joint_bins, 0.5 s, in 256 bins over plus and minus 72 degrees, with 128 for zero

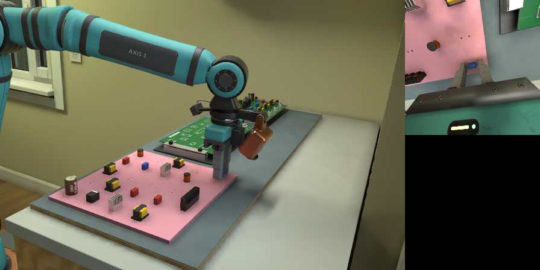R joints -9 12 89 0 78 17, 774 111 36, 0 0 -100, 14 99 0, 28. Camera 975 -674 409, -29 90 -33, 95 32 5

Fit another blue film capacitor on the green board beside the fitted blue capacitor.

128 128 127 128 129 128 0
